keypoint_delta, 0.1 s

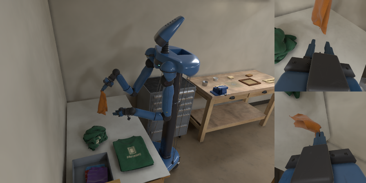R -321 839 1569, -60 78 -16, -76 -62 -18, 2. L -190 1045 1464, -77 44 47, 52 0 85, 34. Base. Camera 1206, 1 48 88, 100 -3 0

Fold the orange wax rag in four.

R500500500504502501497497499 L483498515494502493498501490 B500500500
